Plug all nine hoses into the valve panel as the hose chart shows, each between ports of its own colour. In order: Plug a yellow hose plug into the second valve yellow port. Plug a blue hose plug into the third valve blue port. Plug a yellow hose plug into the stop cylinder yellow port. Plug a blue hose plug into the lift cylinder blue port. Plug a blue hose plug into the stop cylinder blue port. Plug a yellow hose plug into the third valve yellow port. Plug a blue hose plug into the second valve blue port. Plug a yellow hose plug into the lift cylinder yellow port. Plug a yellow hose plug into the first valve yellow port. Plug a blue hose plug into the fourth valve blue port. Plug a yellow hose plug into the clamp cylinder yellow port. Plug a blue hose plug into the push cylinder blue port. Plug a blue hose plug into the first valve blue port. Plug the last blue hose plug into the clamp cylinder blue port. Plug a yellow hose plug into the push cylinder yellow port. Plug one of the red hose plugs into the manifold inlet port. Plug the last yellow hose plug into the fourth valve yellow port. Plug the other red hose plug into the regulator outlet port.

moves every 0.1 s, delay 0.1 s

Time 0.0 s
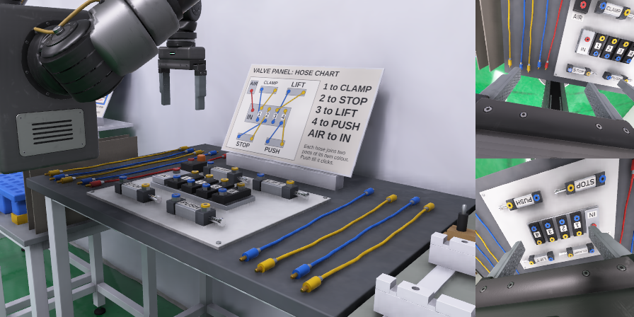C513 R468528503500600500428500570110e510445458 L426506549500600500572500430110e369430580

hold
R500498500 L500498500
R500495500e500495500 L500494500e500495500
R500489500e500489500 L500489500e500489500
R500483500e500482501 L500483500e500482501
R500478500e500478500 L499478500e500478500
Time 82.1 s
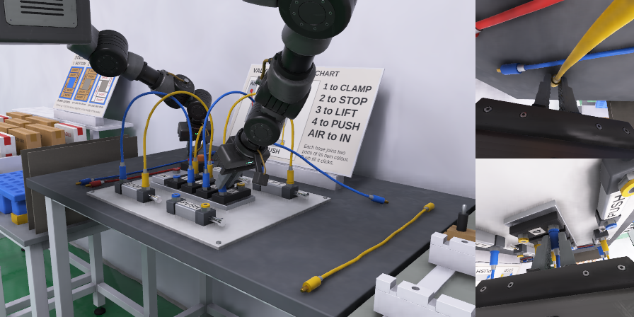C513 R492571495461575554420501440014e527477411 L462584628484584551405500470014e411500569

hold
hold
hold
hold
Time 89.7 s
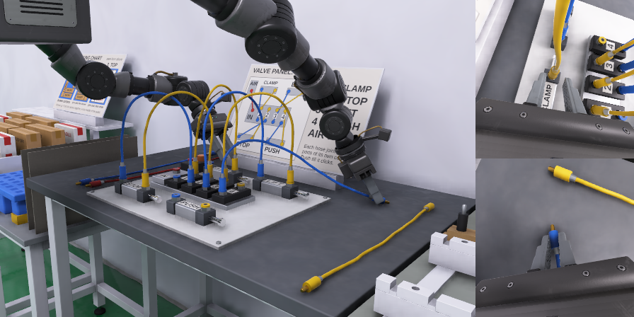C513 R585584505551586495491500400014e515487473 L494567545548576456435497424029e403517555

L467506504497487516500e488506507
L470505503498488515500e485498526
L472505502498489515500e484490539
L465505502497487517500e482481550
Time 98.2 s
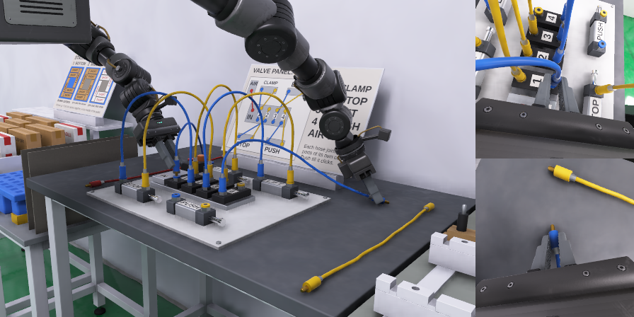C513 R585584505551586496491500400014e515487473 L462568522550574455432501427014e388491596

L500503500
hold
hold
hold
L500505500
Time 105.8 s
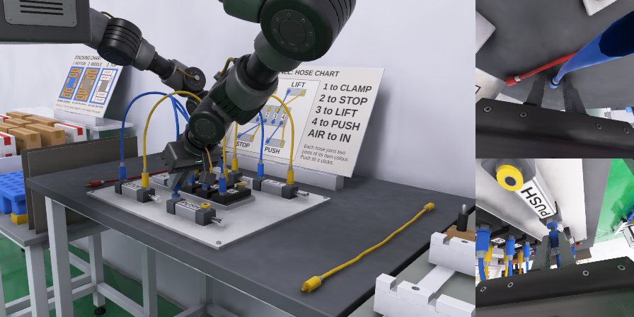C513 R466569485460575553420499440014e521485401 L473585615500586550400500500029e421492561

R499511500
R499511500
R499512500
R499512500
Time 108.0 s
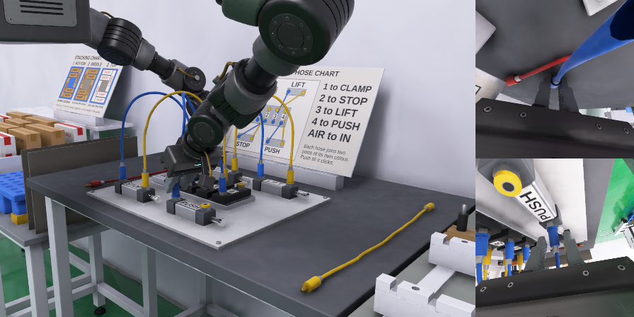C513 R465571485460575553420500440029e521486402 L473585615500586550400500500014e421492561

R505494495 L501492499e497496511
R511489488498501500500 L502485495497498496500
R518487479494503500500 L497482488493495494500
R526489472489506500500e504471483 L493481479489492490500
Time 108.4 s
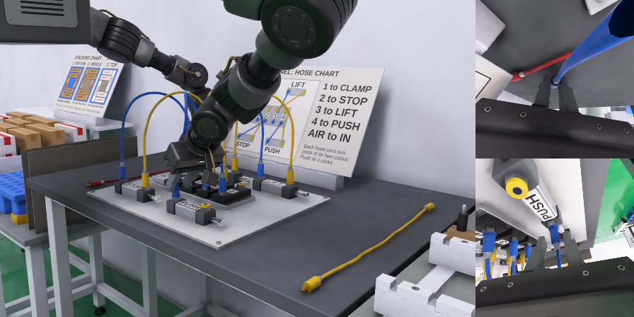C513 R468568482460576552419499441029e521484399 L474581614502587549400503499014e419491565

R532495466483509501500 L490483470485490486500
R536502462478511501500 L491483464482488482500e454503546
R539507460475513500500 L493483461480486481500
R540509460474513499500 L495483460478485481500
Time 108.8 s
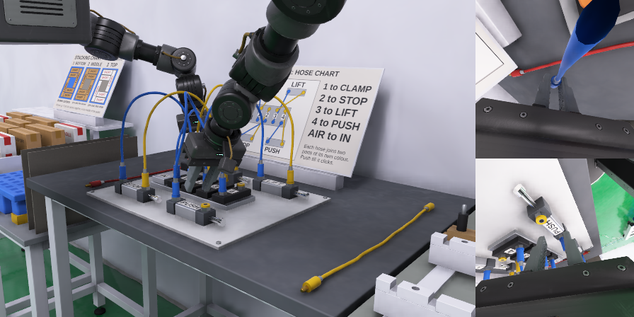C513 R481566468465586538413485453029e522473393 L471575602514594533404520483014e405490584

R539509460473513499500 L497483459477485482500
R538508461473514499500 L500484459476485483500
R537507462473514499500 L504485459475485485500
R537506463473513498500 L507486460474485486500
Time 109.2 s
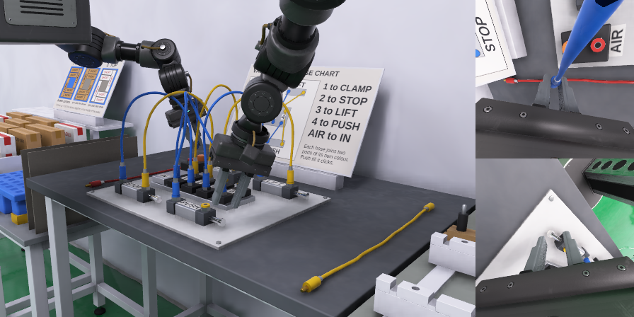C513 R495570453470595512406473477029e524469394 L470568587531595509416532456014e389495593

R536505463473513498500e509498524 L512487460473485488500
R536505463473513497500 L516490461472485490500
R534504463472513497500 L520492461471486492500
R533503464472513497500e508504532 L521496464473487493500
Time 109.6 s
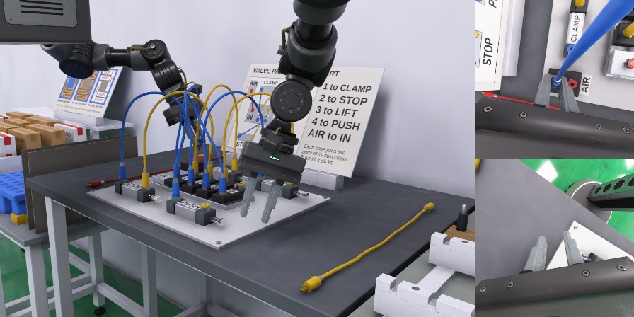C513 R509571439472595484404472503029e527468401 L474564571545588484431522431014e382502591

R532502465473513497500e509503538 L521500468475488494500
R531501465473513496500e509500543 L518504474479490495500
R530499466473512496500e507500546 L512506483486493497500
R530498467473511495500e504506548 L507506491493496498500
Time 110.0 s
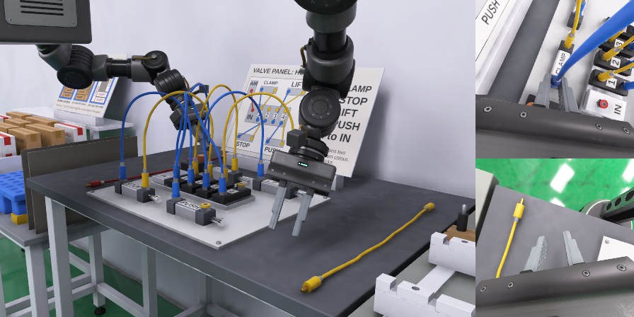C513 R520572425469585458406481529029e530469413 L481564560554576465444502417014e382510585

R527498469474510496500e500515548
R522498475478508496500e497516542
R515500482484506497500e496515533 L499500500
R509501490491503498500e497510522
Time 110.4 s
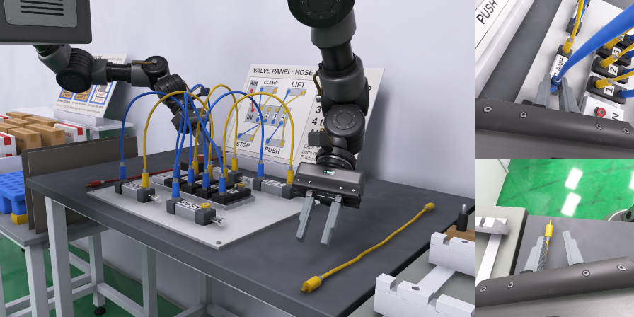C513 R530571414466570437411496545029e531472430 L483565558556574464446500416014e382512583

R504501496496501499500
hold
hold
R498505497 L500503499
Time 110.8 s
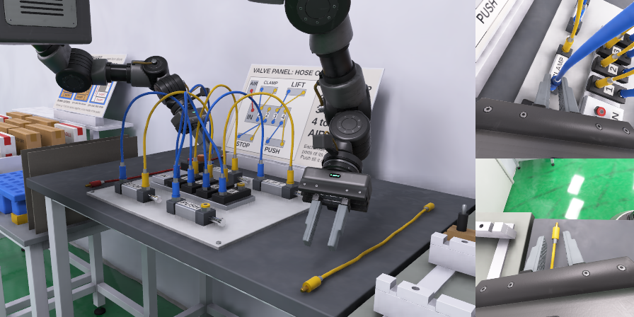C513 R531572412465567434411500546029e530475436 L482566558556574464446500416014e382512583

R497510494 L500506499499500500500
R495518489499499499500 L500508499
R494522487 L500507500
R493523487 L500507500
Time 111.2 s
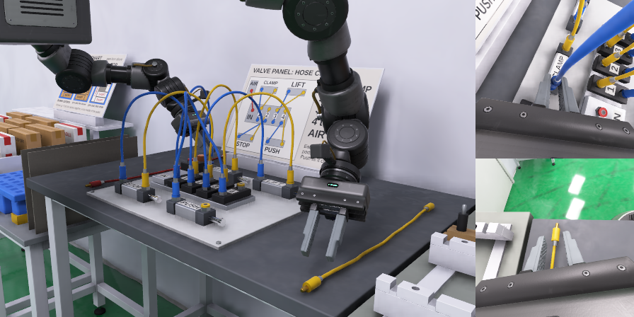C513 R530576409466567434411501546029e529477435 L483568558556574463446499416014e382513582

R493520488 L499506500
R495515491 L500504500
R497510494
hold
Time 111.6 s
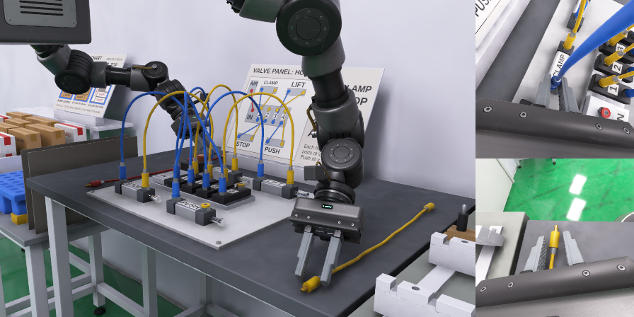C513 R528583405466567433411501546029e527484435 L482569558556574463446499416014e382513582

R500502500
hold
R500500500
hold
R500500500500500500471 L500503500
L500507500
L500510500
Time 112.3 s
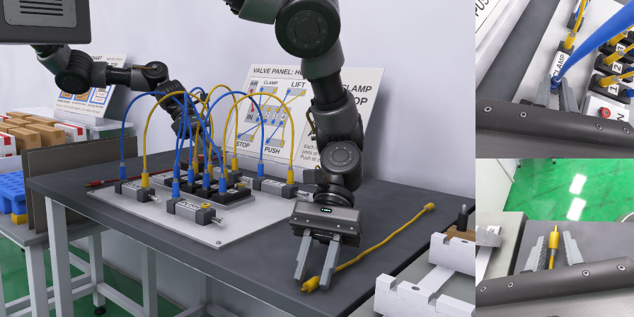C513 R527584405467567433411501546029e527485434 L482569558556574463446499416014e382513582

L500512500
L500512500
L500513500
L500513499
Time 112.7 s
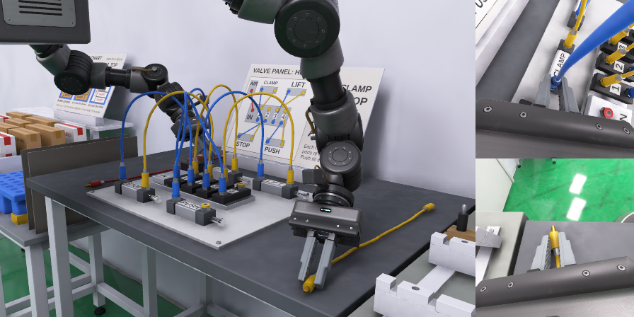C513 R527584405467567434411501546014e527485434 L482571558557573463445500416014e382514581

L500510499
L500508500
L500504500
L500502500
L500499500
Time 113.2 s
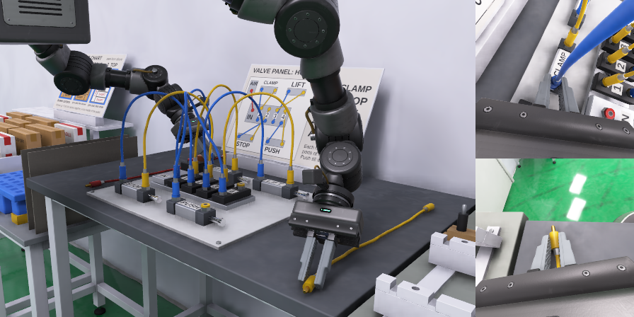C513 R527584405467567434411501546014e527485434 L482572558557573463446500416014e382514581

L500498500
hold
hold
L500498500500500500515
hold
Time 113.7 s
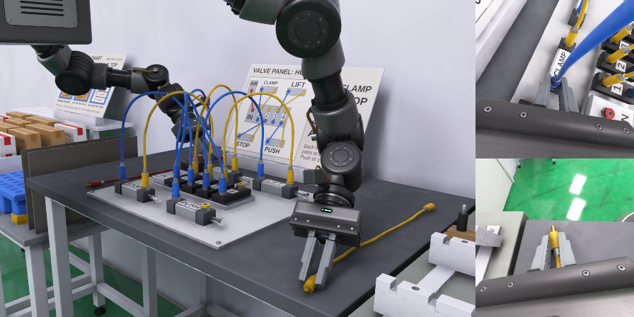C513 R527584405466567433411501546014e527484434 L482572558556574463446499416014e382514581

hold
hold
R500499500 L499500500
R500495501 L496496502
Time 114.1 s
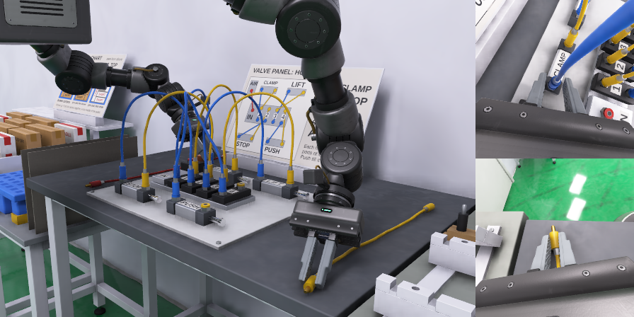C513 R527584405467567433411501546014e527484434 L483571558556574463446499416029e382514581

R499490502502499501500 L491491504500500501500
R496485507506497502500 L484487506499498504500
R492484513511494504500 L477486506498496507500
R488487521516491505500 L473491502497493512500
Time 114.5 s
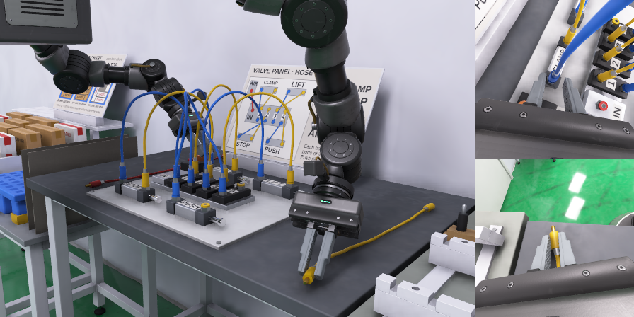C513 R527580407467569436410497543014e528480432 L479568560554576463447497415029e380513583

R485491525520489506500 L471498498496490517500
R484494528522488507500 L471503494494487521500e504491506
R483495529523488507500 L469505493494486523500e507486509
R481495531524487507500 L468506492494485524500e510481512
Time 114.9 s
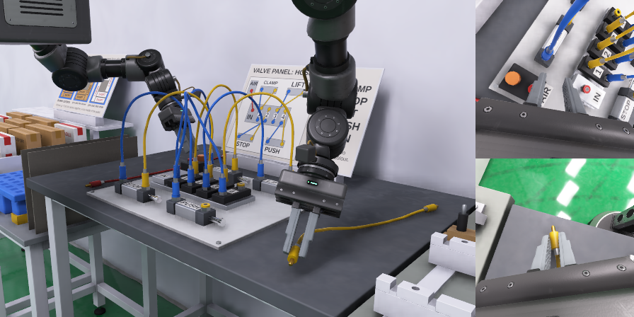C513 R521577416470582451405481526014e531470421 L467567559541584466462482409029e378511586

R479494531525487506500e496488463 L466507491494485525500e512479512
R478492533527486506500 L465506491495484525500e514478511
R477492533527486506500 L465505490495485525500e514479509
R476491535528485506500 L465504489495484526500e515480507
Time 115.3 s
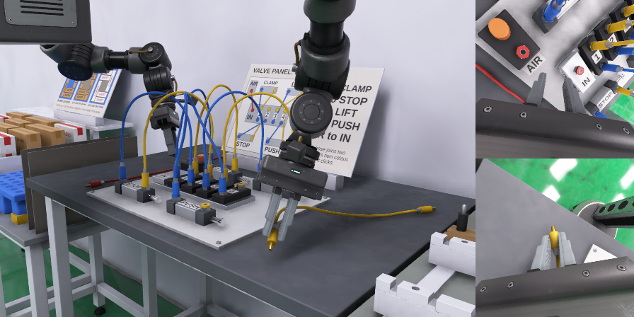C513 R514574429470592475405469500014e529465408 L455569556520592466490468406029e382504590

R474491535528484505500 L466504489495484526500e516481505
R473489537529484505500 L465503490496484526500e515482504
R472489537528484505500 L465502490496485525500e514482504
R471488537528485504500 L465501489496485525500e514483503
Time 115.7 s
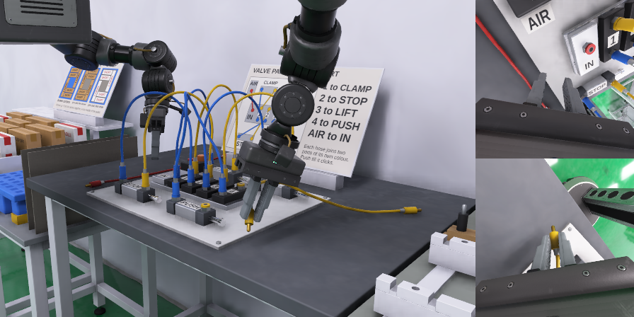C513 R504571442467594503410469469014e527462397 L442571552497593463521464409029e387497593

R470489537529485503500 L466500488496485526500e514484501
R469488537529485503500 L466500488497485526500e513486500
R470488537529484503500 L466500488497485526500e511490499
R471491535527485503500 L466500489497485526500e509493498
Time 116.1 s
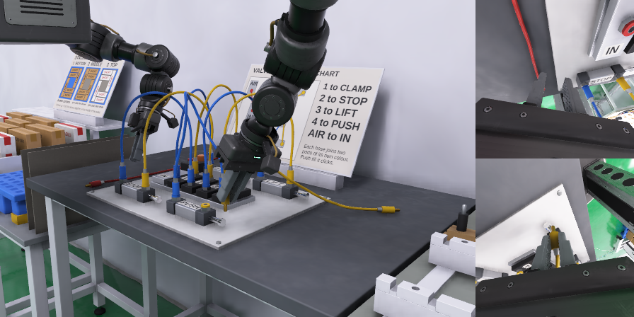C513 R493566457460587529420483442014e524463391 L428571548475586456550473418029e392491593

R474495531523487502500 L467499489497485525500e508495498
R481500522517492501500 L469500490498486524500e506497497
R489504513510495501500 L471501490498487522500e505499497
R495505504 L479502492498491516500e504500497
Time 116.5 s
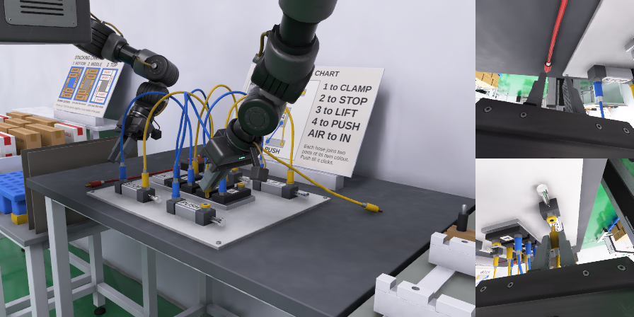C513 R484564468453576545431500428014e524466392 L416571544458574447571491430029e394489593

L486503495499494511500e504501497
R499501499501500500500 Le503500498
R500500500 L497501499500499502500
R500500500500500500500
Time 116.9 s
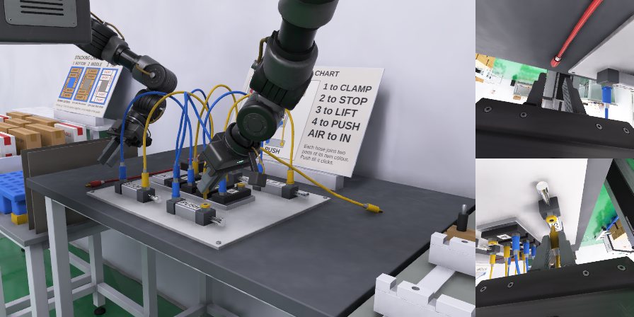C513 R483565468452574546432501427014e524468393 L411572542452567443577500436029e396489592

hold
hold
hold
hold
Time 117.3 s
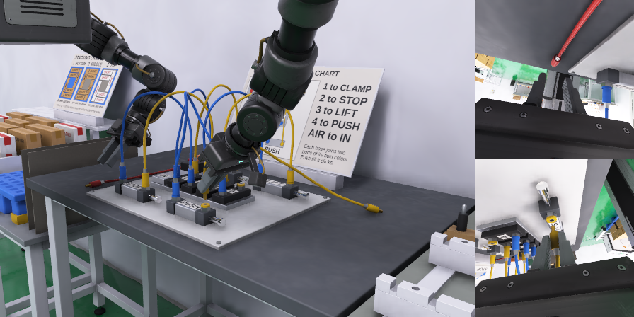C513 R483565468452575546432501427014e524468393 L411572542452567443577500436029e396489592

hold
hold
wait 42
R500503500 L498505498500499500500
R500506500 L495510496500498500500e497504500
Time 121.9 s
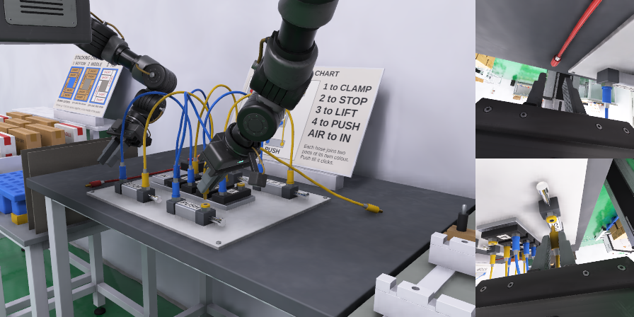C513 R483565468452575546432501427014e524468393 L411572542452567443577500436029e396489592

R500508500 L491518492500497500500e496506500
R500507500 L488522490500497500500e496506500
R500506500 L488523488e497507498
R500505500 L490520489
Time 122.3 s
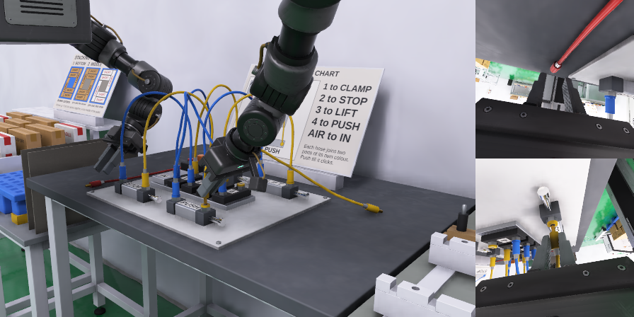C513 R483568468452575546432501427014e524469394 L408578539454567442579500438029e394491592

R500504500 L493515492500499500500
L496510495
hold
hold
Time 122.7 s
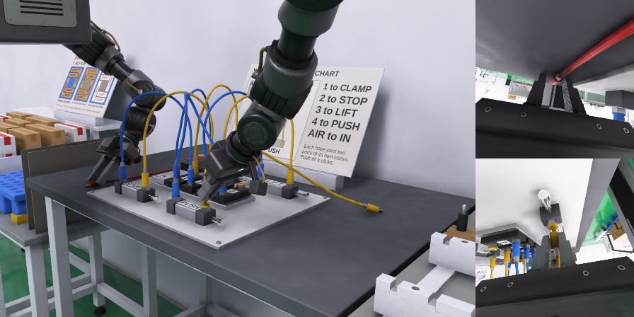C513 R483569468452574546432501427014e524470394 L405584536455567441580500439029e393494590

hold
R500505500 L500500500500500500471
R500508500
R500511500
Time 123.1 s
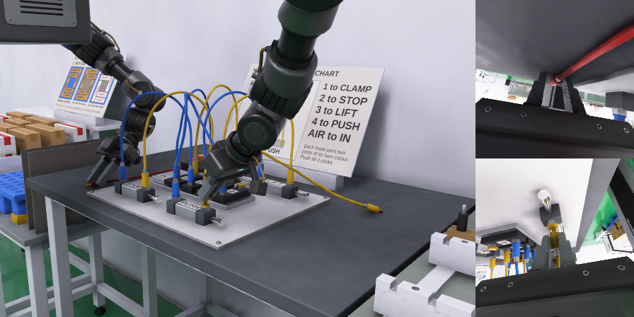C513 R483569468452574546432501427014e524470395 L405584536455567441580500439029e393495590

R500511500
R500512500
R500511500
R500509500
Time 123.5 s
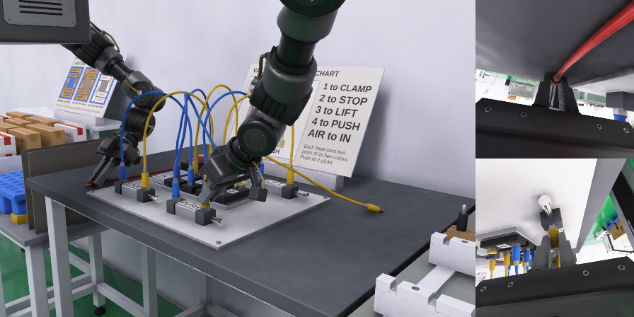C513 R483572468451574547432501427015e524471395 L405584536455567441580500439014e393495590

hold
R500506500
R500503500
R500500500
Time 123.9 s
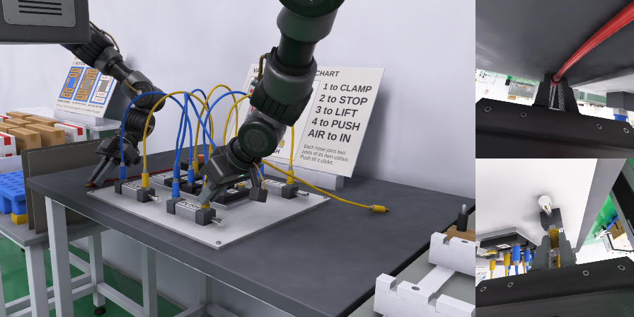C513 R483572468451573547432501427014e524471395 L405584536455567441580500439014e393495590

R500498500
hold
R500498500500500499500
hold
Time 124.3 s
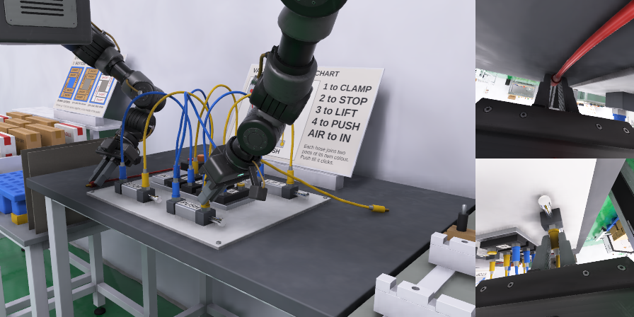C513 R483571468452575546432501427014e524471395 L405584536455567441580500439014e393495590

hold
hold
hold
R500498500500500500515
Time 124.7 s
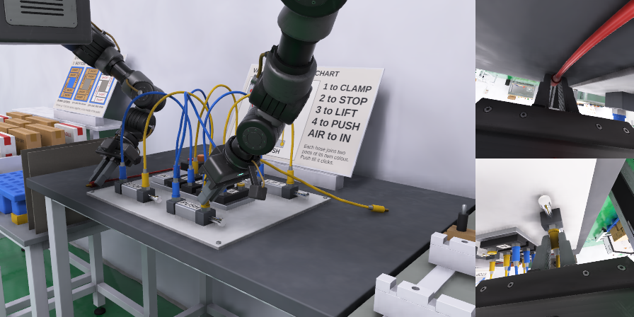C513 R483571468452575546432501427014e524471395 L405584536455567441580500439014e393495590

hold
hold
hold
hold
hold
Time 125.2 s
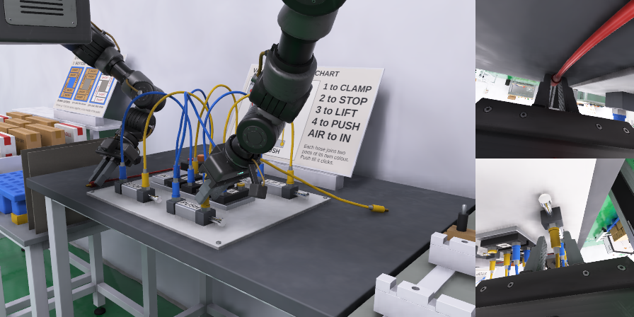C513 R483571468452575546432501427029e524471395 L405584536455567441580500439014e393495590

R501500499
R503496497 L500495500500501499500
R508490494500500499500 L501490501500501498500
R519485492499498496500 L505484502501503493500
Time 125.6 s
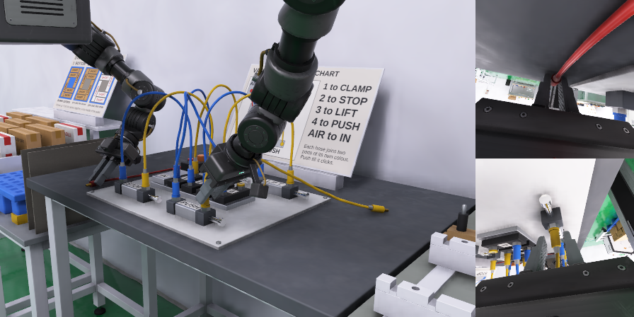C513 R484570468452575546432501427029e524471395 L405583536455567441579500439014e393494590

R531483491498495492500 L509482503502505489500
R545487496497491487500 L515484505502509483500
R554493501496488482500 L518488506503511479500
R561498506494485478500e511486521 L521490507503512475500
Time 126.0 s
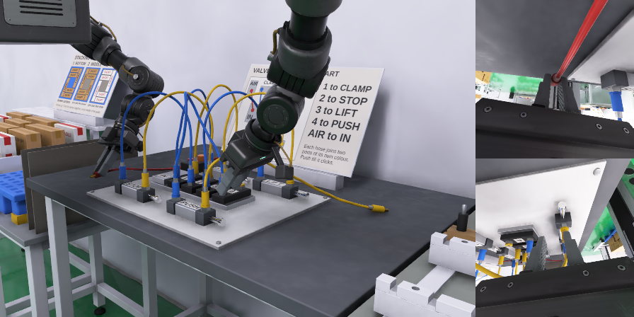C513 R497565465459582541438508422029e523464391 L409577537462575446573488432014e391489595

R564499507493484476500e512488526 L521491507504512474500
R565499509493484474500e512489529 L522491507505513473500
R564500510493484474500e511490530 L523491506505514473500
R564500512492484473500 L525489506505514473500
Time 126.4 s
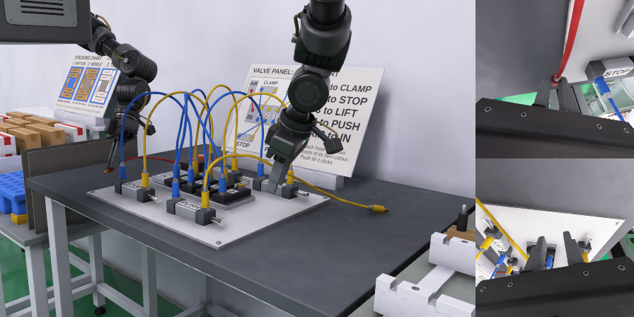C513 R521564467480594527459517410029e528460399 L417574540482588456553470420014e386483601

R564501514492484473500 L526489506506514473500
R562502519492485473500 L527489505506514472500e486492509
R559504522492485473500 L527490505507514473500
R556505526491485473500 L529490503507515473500
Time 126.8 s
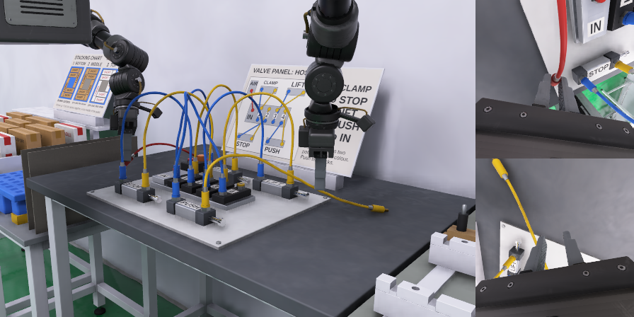C513 R545565473509598516484517403029e531458412 L428570542508593463523462410014e382479604

R554507527491485473500e503507549 L531491502508515473500
R551509529491486474500e501512545 L534491500509515473500
R545510527492487476500e498518538 L535492500510514473500
R533510521494491482500e497518526 L537492498511514474500
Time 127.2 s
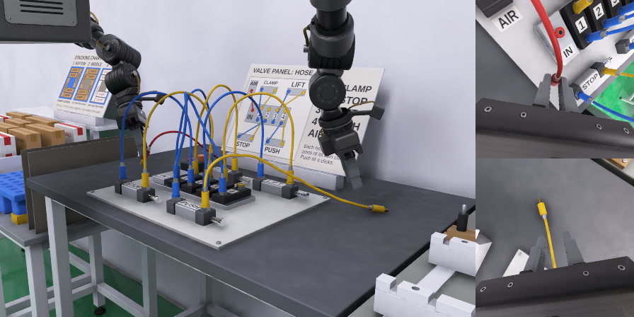C513 R566567483538592509508506400029e533460429 L440566542533589469492470405014e377480606

R521507514497494487500 L539492496512515474500
R510505507499497493500 L538495495512514476500
L533499495510512480500
L524502497507508485500
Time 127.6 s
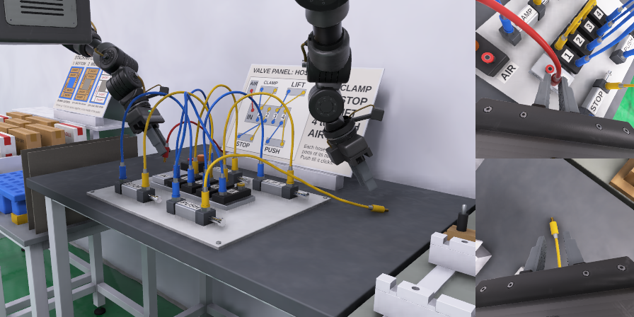C513 R573570487551586508515500401029e532466437 L454564541555579473467490406014e376485604

L514504498504505491500e501509495
L506504499502502496500
hold
hold
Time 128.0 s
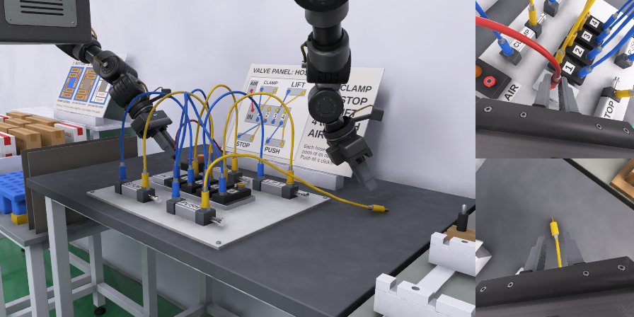C513 R573570488551586508515500401029e532466437 L460565540562574473461499408014e376489602

hold
hold
hold
hold
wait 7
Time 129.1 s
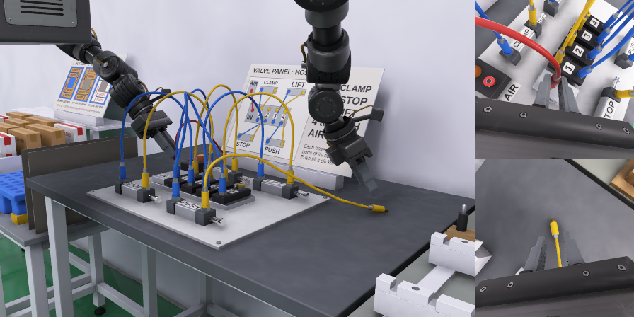C513 R573570488551586508515500401029e532466437 L460565540562574473461499408014e376489602

hold
hold
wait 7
R503505500500500499500 L500504500
R506511501500499497500 L500507500500500499500
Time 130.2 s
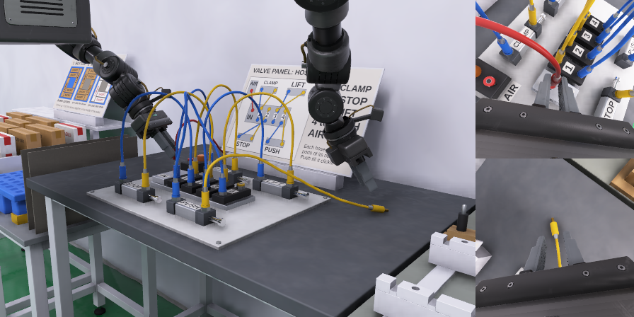C513 R573570488551586508515500401029e532466437 L460565540562574473461499408014e376489602

R509520502500498496500 L500509500
R512525504500498495500 L500507500
R512526503500499496500e493525508 L500507500
R510522503e493524505 L500506500
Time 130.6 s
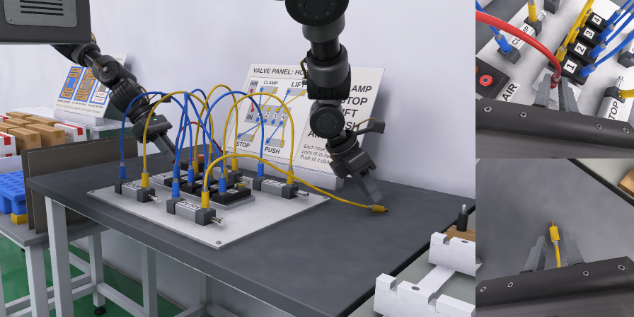C513 R577578489555583509517499402029e531471440 L460568540562574473461499408014e375492601

R508516501501500499500e495517504
R505511501e496510504
hold
R501502500
